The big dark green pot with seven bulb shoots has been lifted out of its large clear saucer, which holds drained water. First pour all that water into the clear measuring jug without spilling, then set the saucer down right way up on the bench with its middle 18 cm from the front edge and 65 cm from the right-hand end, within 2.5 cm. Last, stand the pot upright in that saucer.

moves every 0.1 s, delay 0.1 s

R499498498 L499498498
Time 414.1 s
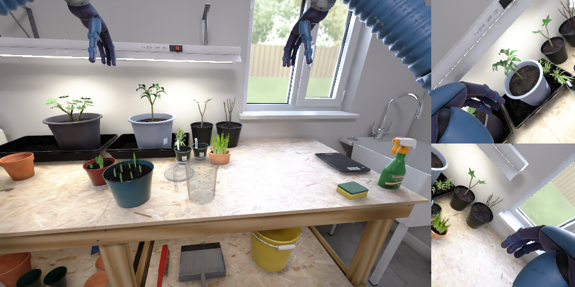C520 R569488416500600500487500599116t515473639i523611642m506611642r489611637e635518326 L410491410500600500513500401116t515527639i523389642m506389642r490388637e361510300

R498499499500501500500t500503501i500496500m500496500r500496500
R496501500500502500500t500506502i500493500m500493500r500493500
R492504501500504500500t500509502i500490500m500490500r500490500
R488507501500506500500t500510501i500490500m500489500r500490500
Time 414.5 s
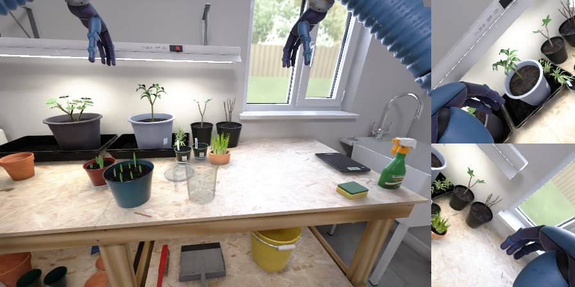C520 R568489416500600500489500599113t515477640i523605642m506606642r489606637e634518327 L410491410500600500513500401116t515527639i523389642m506389642r490388637e361510300

R483511502500508500500t500509503i500489500m500489500r500489500
R479514503500510500500t500509501i500489500m500489500r500489500
R475518504500512500500t500511501i500489500m500490500r500489500
R472521505501514499500t500512500i500490500m500489500r500489500
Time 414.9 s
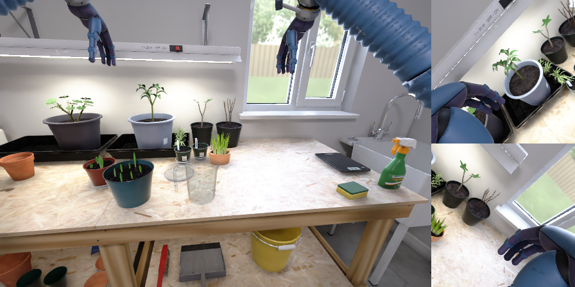C520 R561495418500600500503501600086t515490643i523591642m506591642r490592637e632519329 L410491410500600500513500401116t515527639i523389642m506389642r490388637e361510300

R467524506501516499500t500505499i500490500m500489500r500489500e482496510
R464526507500518500500t500504500i500495500m500494500r500495500e479491509
R464526507500519500500t500504498i500495500m500495500r500495500e477488508
R463528507500519500500t500507499i500496500m500497500r500497500e475480505
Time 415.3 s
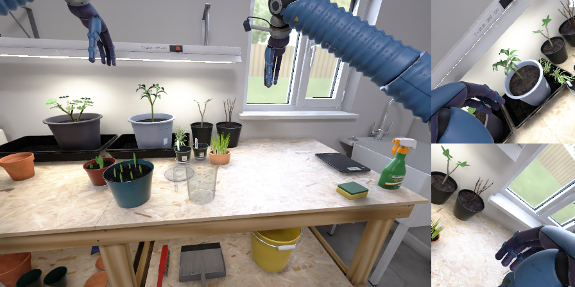C520 R547507421500600500527500596069t515496643i523581642m506580642r490581637e625517332 L410491409500600500513500401116t515527639i523389642m506389642r490388637e361510300

R464527508500519500500t500503500m500497500r500497500e472477504
R464527507501519500500t500504501e467476505
R464528507501519500500t500501500e463478506
R464527508500519500500t500506501i500496499m500498499e457479507
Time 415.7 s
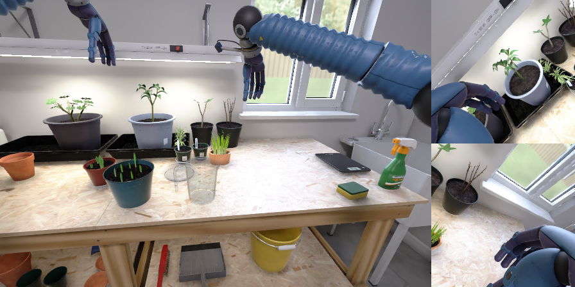C520 R531520425500600500554500584060t515502643i523577642m506577642r490578637e615507333 L410491410500600500513500401116t515527639i523389642m506389642r490388637e361510300

R464527508500519500500t500501500i500499500m500499500e453478506
R464527508501519500500t500501500e450482506
R465527507501518500500t500501500i500502501m500501501e446482505
R465529507500518500500m500501500e442488506
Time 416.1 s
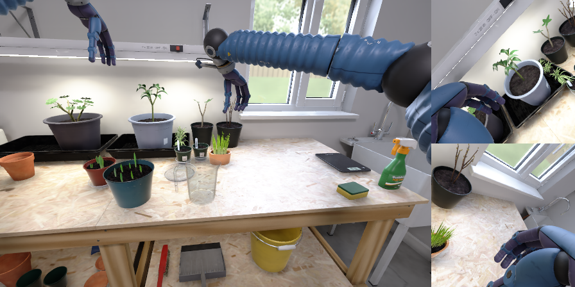C520 R516532429500600500575500566056t515504643i523576642m506576642r490578637e596497335 L410491409500600500513500401116t515527639i523389642m506389642r490388637e362510300

R466526507500518500500i500501500e443500511
R467528507500518500500e446515516
R470530507501517500500
R473531506501515500500
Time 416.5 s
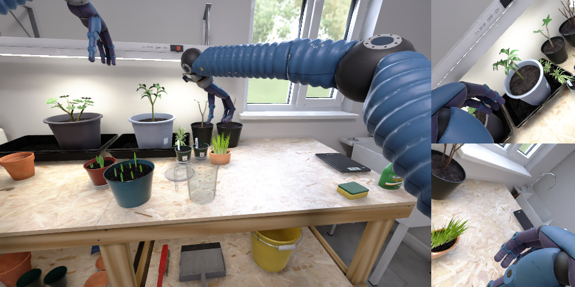C520 R499547433500600500592500540056t515506644i523577642m506577642r490578637e570497340 L410491410500600500513500401116t515527639i523389642m506389642r490388637e362510300

R476532506500512500500
R479532504500510500500
R482534503500508500500 L502498499
R485535502500507500500
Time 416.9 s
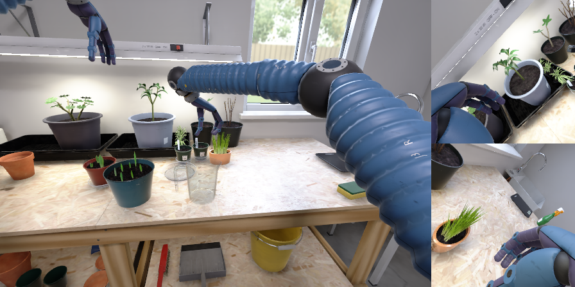C521 R486561435500600500597500525056t515506644i523577642m506577642r490578637e554507344 L407490409500600500513500401116t515527639i523389642m506389642r490388637e359509299

R489535502500505500500
R492534501501503500500
R495530501501502500500 L502498498
R496526500
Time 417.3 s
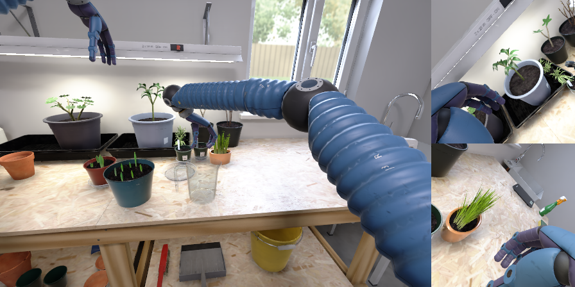C521 R482577436501600500598499520056t515506644i523577642m506577642r490578637e550515347 L407491409500600500513500401116t515527639i523389642m506389642r490388637e360509299

R496521500500501500500
R497516500
R498511499
R500506499
